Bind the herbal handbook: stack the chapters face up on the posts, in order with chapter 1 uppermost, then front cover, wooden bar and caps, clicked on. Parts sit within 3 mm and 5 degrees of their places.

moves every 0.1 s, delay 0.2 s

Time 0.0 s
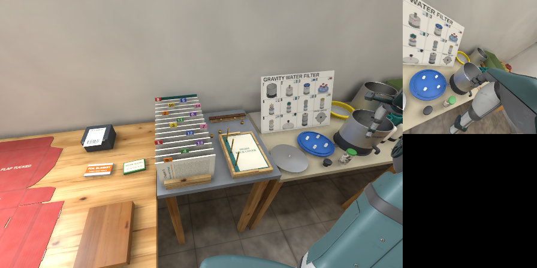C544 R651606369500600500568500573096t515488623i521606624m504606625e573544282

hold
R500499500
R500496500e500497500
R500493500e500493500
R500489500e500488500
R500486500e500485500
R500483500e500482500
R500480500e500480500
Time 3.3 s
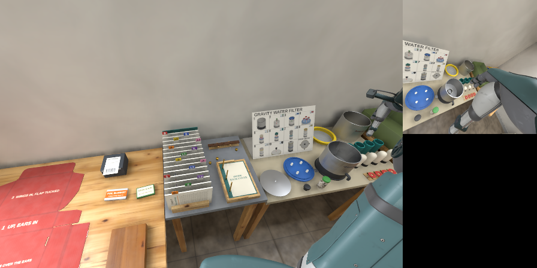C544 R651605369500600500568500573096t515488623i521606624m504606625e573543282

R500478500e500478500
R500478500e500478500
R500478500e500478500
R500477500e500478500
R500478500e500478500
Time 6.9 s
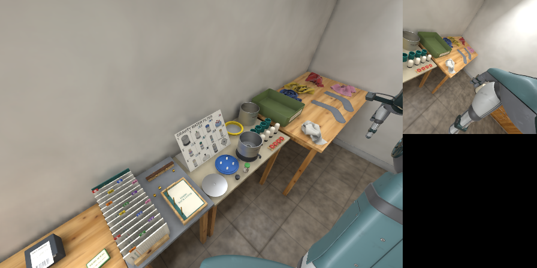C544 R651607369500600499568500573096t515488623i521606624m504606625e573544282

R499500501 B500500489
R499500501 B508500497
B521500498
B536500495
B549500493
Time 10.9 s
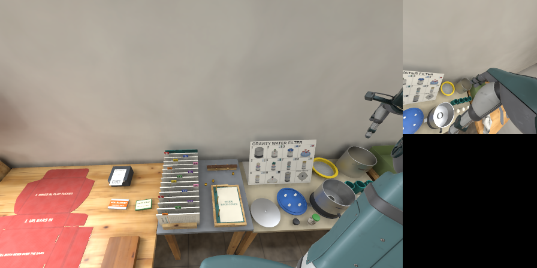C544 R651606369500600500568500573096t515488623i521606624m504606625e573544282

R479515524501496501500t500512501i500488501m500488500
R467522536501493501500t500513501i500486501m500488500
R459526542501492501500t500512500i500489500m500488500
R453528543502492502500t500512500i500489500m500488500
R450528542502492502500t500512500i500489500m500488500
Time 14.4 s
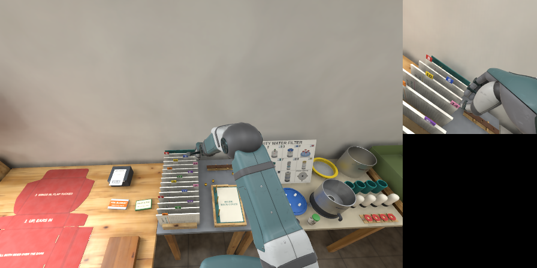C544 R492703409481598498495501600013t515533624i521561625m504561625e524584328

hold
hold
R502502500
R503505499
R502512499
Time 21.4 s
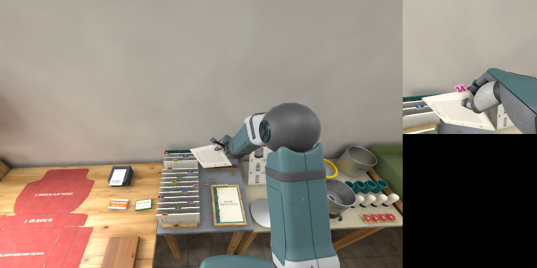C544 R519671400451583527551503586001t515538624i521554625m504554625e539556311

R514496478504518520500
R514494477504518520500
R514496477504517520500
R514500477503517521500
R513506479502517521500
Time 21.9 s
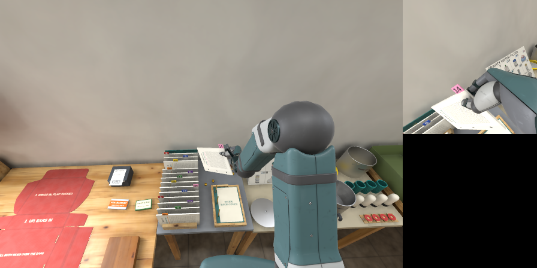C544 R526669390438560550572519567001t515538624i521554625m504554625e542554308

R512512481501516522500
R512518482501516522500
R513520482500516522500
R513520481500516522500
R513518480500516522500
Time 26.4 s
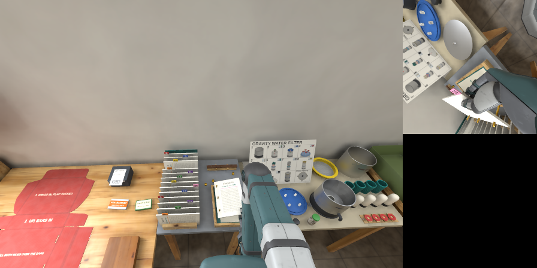C544 R550726343492479597513597522001t515537624i521553625m505555625e547637337

R500501500
R500507500
R500513500
R500516500
R500516500
R500517499
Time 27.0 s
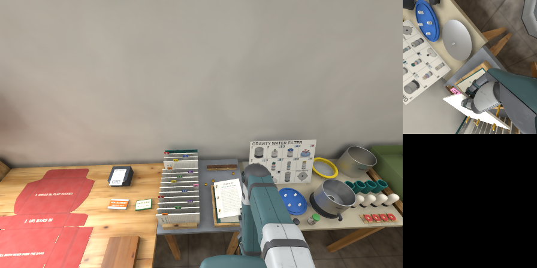C544 R550729343492479598513597522001t515537624i521553625m505555625e547639337

R500516499499500500500t502508498i500497499m500497498
R500511495492500500500t501503499i500499499m500499499
R500506491485500500500t500499500i500501500m500501500
R500505488480500500500t500497500i500503500m500503500
R500508489479500501500
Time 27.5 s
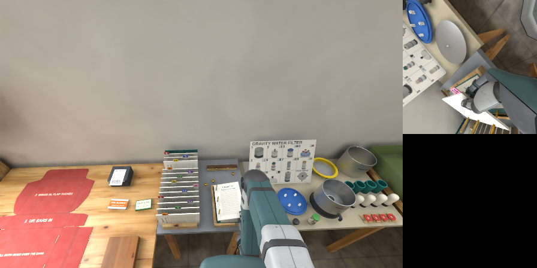C544 R550737342492483598513598518002t515537624i521554625m504555625e547644335

R500507491479500501500
R500505494479500500500
R500503496479500500500
R501503497480500500500
R500503499480500500500i500498499
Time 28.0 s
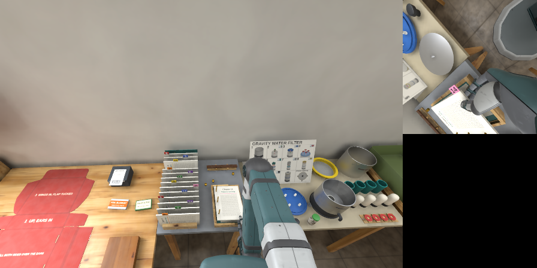C544 R550742337492518598512598483008t515534624i521558625m504558625e548629338

R500502498480500501500t500499500i499500499m500502500
R501500488484501501500i500503500
R501499478489501500500
R501499481t500499500i500503501m500501501
R500500492498500500500
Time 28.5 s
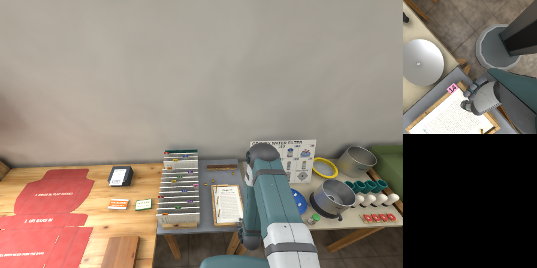C544 R550744334492549587511587452009t515534624i521558625m504559625e548612339

hold
R500500501
R501497501501499500500
R501485502506496498500
R502470505512492495500
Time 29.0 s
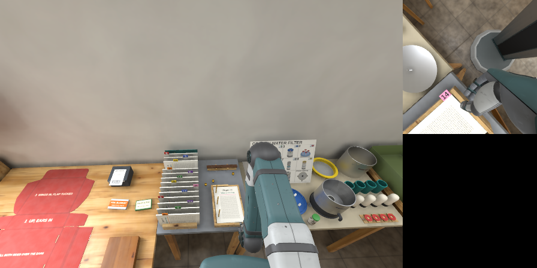C544 R550744330493553584511584448012t515533624i521561626m504560626e548612339

R502456506517488492500
R501448508519486490500
R498452511517483487500
R493461516512480485500
R488473522507477484500
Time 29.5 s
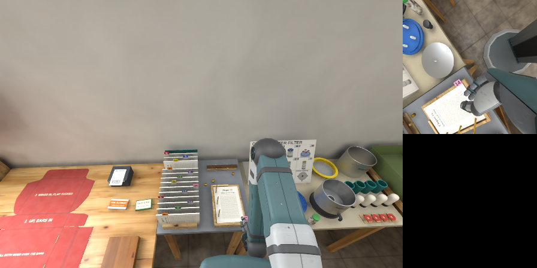C544 R550724333482534592529591472012t515533624i521561626m504560626e550604338

R483480525503474482500
R481484526501473481500
R480485525500473481500
R479485523500473482500
R478484521500473482500
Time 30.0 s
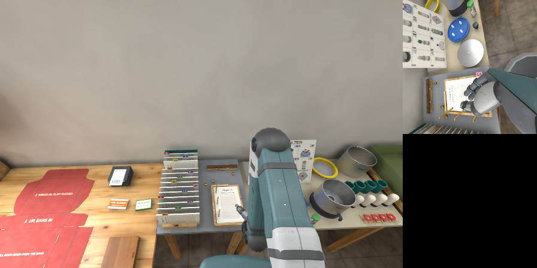C544 R543713343456535583559581497012t515533624i521561626m504560626e547592334

R478482520500473481500
R478481518501473481500
R479480517501473481500
R478480515501473482500
R478480513502473482500
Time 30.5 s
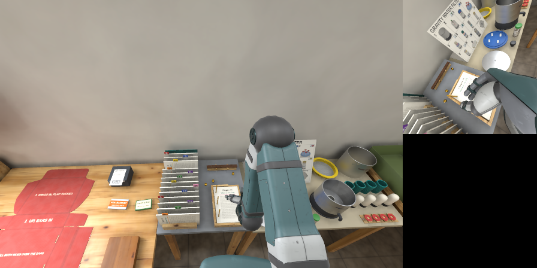C544 R532705352437553557576558530012t515533624i521561626m504560626e541576327

R477481510502472482500
R476486507503472482500
R474493504503472483500
R471504501504472484500
R468512498504472484500
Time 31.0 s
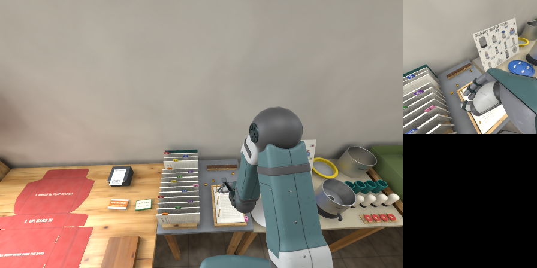C544 R521697357437573527567532567012t515533624i521561626m504560626e536563317

R467516495504471484500
R468516494505471484500
R469517492506472485500
R470517492506473486500
R474515492505476487500
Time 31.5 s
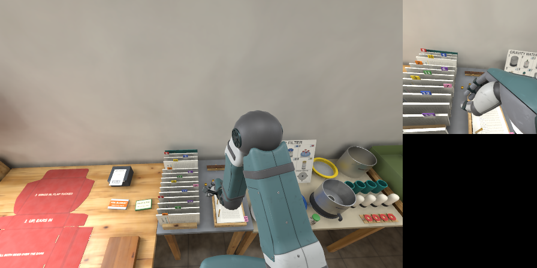C544 R506703355453588505532511594012t515533624i521561626m504560626e527567318

R479512494504481490500
R488506496503489495500
R495502498501496498500
R499500499
hold
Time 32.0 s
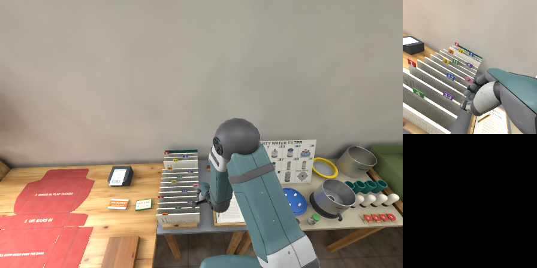C544 R496710352471596499496500600012t515533624i521561626m504560626e518572319

R500502500
R500513500
R500525500
R500526499
R500519499
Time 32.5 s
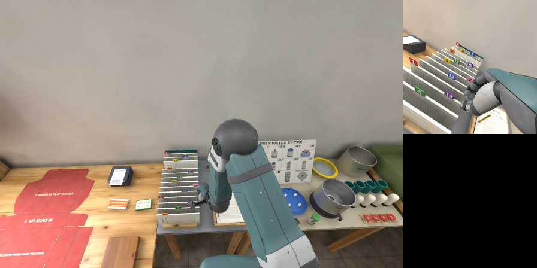C544 R496711352471596498496500600012t515533624i521561626m504560626e517574320

R500509500
hold
hold
Rt500505500i500494500m500495500
hold
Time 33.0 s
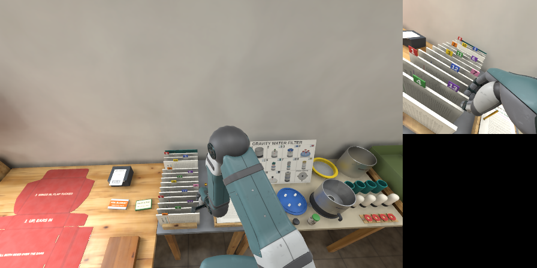C544 R495720352471596498496500600012t515533624i521561626m504560626e515582324

Rt500505500i500494499m500494499
Rt500504500i500494499m500494499
Rt501500500i500498500m500499500
Rt501504499i500497499
Rt501508497i500495498m500500499
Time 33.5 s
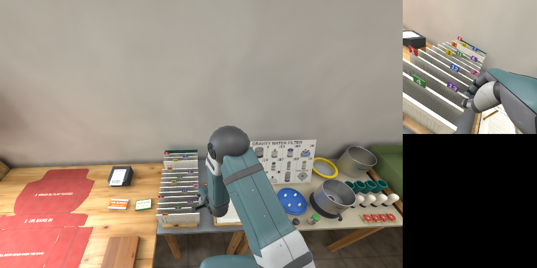C544 R495720352471596498496500600001t515537625i521554626m504553625e516582324

Rt501511496i499493497m500498498
R502500500
R509499500500500498500i499492497m500498500
R518499500500500496500i500491497
R524499501501500495500m500499500
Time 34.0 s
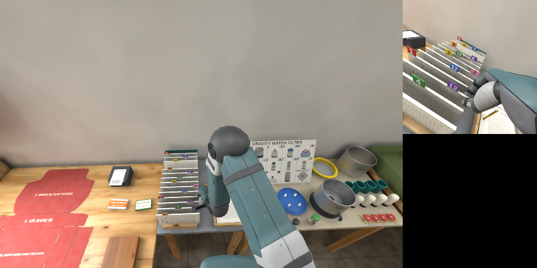C544 R496720352471596499496500600000t515539624i521555626m504552623e516582324

R524499501501500495500t500506498i500493498
R515500501t500502499i499498499
Rt500499500i499501500m500502500
Rt500497500i499504500m500504501
Rt500497500i500505500m500506501
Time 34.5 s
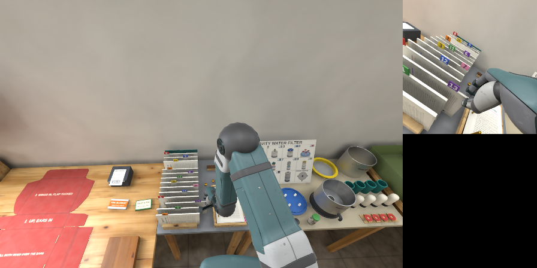C544 R505720352478597499496500600000t515538624i521555626m504551624e521581326

Rt500497500m500504500
Rt500499500i500503500m500504500
Rt500499501m500504501
Rt500499500
R496504500t500499500
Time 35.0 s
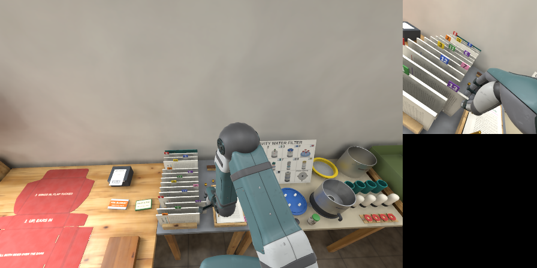C544 R505720352478597499496500600009t515535624i521560626m504557624e521581326

R487512500499500502500
R484515500500500503500t500505500i501494500m500495500
R489510500500500502500t500505500
Ri500493499m500495500
Rt500504500i500494499m500495500
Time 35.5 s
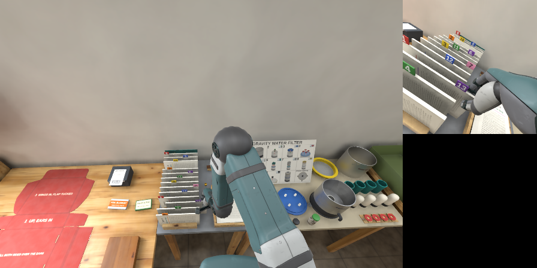C544 R501724352475597499495500600007t515536624i521558626m504557625e519585327

Rt500502499i500497499m500499499
Rt501507498i499496499m500499499
Rt501511496i499494497m500499498
hold
R500495499t501511496i500493497m500496498
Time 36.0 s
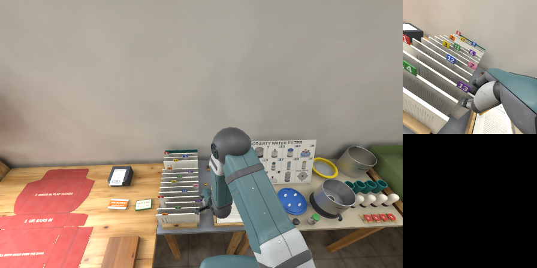C544 R501724352475597499495500600001t515538624i521554626m504555625e518586327

R500484500t501510497
R500470500m500496499
R500456501
R500445500
R500439500
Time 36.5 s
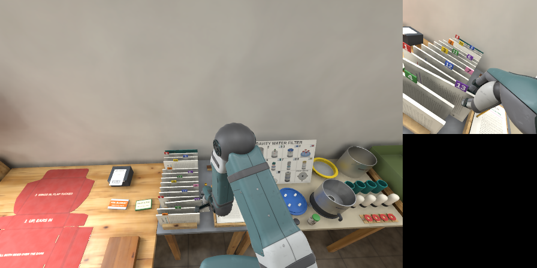C544 R501716352475597499495500600001t515538624i522554625m504554625e519580324

R501437500
R505437500500500499500
R512441500500500498500
R523447501500501496500
R530458502500503497500
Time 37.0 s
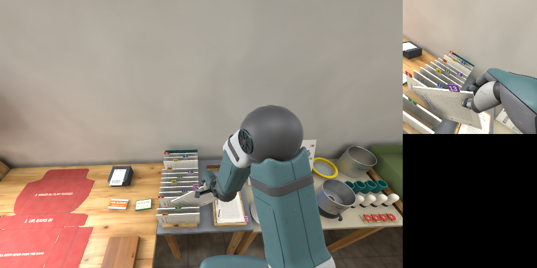C544 R502685353476597499495500600001t515538624i522554625m504554625e527553304

R530472505500508500500
R523485509501512505500
R516495512502517510500
R511500513502520514500
R510502513502521516500
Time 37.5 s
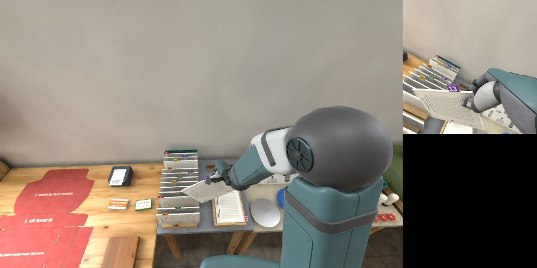C544 R515669355475597503508499600001t515538624i522554625m504554625e538541286

R510502513503521517500
R511501512504521518500
R511500512504520518500
R512500511504520518500
R513499511504519518500
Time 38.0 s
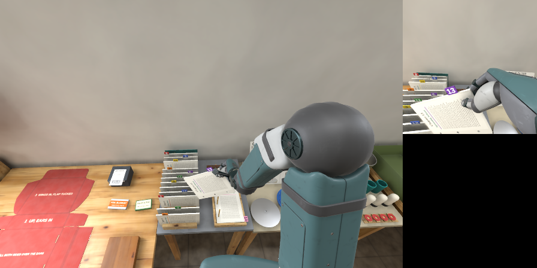C544 R519669362452585521544502590001t515538624i522554625m504554625e539543292

R515499510504519518500
R516498509504519519500
R516499508504519519500
R516500506504518520500t503512496i499494498
R515503504503517520500
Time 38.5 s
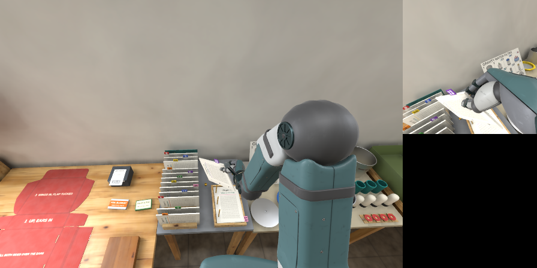C544 R525668368438564545568516571001t514538624i522553625m504554625e541547298

R514506502502517520500
R513511500501517521500
R513515496501517522500
R513517494500516522500
R513517493500516521500
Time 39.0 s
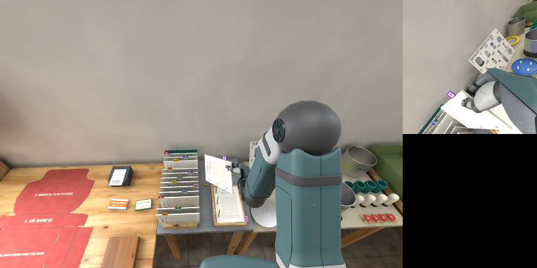C544 R531670371436539566577541550001t515538624i521554625m504554625e543552307

R513517492500516521500
R512518491501516522500
R512517490501516522500
R513518489501516522500
R513518487500516522500
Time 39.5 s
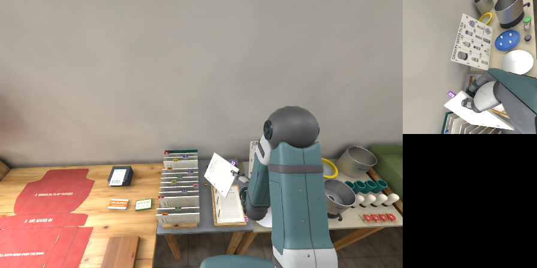C544 R539679367449514585565571528001t515538624i521553625m504554625e545566320

R513521485501516522500
R512527484502515522500
R510534481502515523500
R509539477503515523500
R509541472503513521500
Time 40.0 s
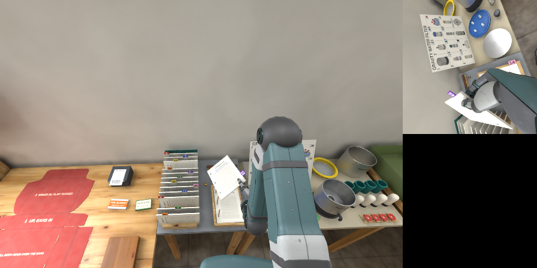C544 R545689361469498595542590516001t514538624i521553625m504555625e546578329

R508540470504511518500
R505535473504509515500
R503528478504505509500
R501519485503502504500
R501510493
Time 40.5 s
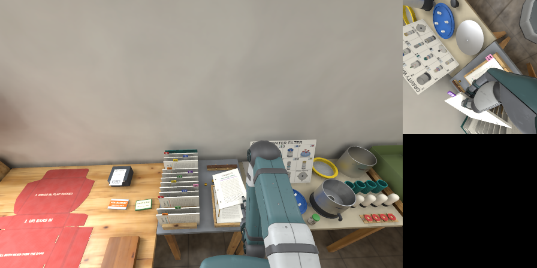C544 R550708347491485599514598516001t514538624i521553625m504555625e548610338

hold
R500500500500500501500
hold
hold
R502502503496500500500
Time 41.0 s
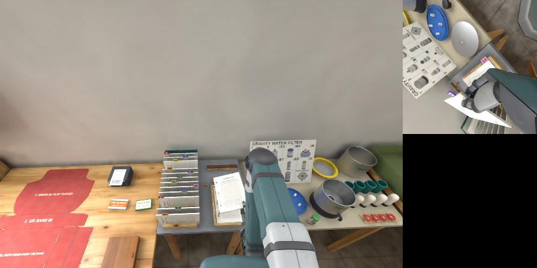C544 R550712344493484598512598517001t514538624i521553625m504555625e548620339

R504504505492501500500
hold
R501501501497500500500
hold
hold
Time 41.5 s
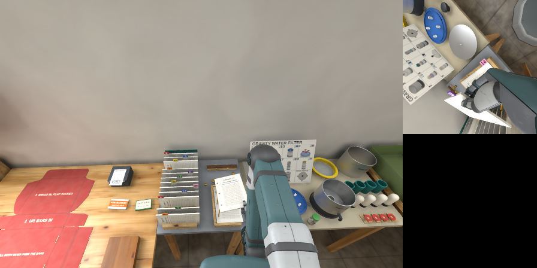C544 R551713346494491599512599509001t514538624i521553625m504555625e549615339

R500505500t504512496i499495499
R500510499500500501500
R499510497
R497506496
R496504496500499500500
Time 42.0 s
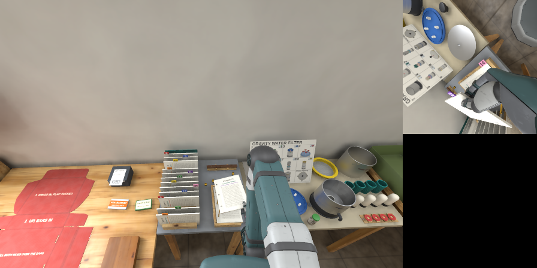C544 R551716346494492599512599509001t515538624i521553626m504555625e549617339

R496504497500498500500
R495503497
R495502497500498500500
R498506497502499499500
R500511498504499499500
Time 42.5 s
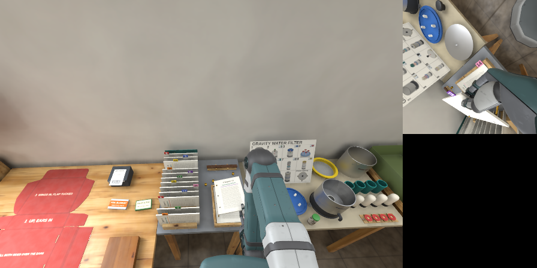C544 R549718344492492599512599509001t514538624i521553626m504555626e547620339

R502514499506500499500
R502514499506500499500
R502514499505500498500
R502513499505500498500
R501508500
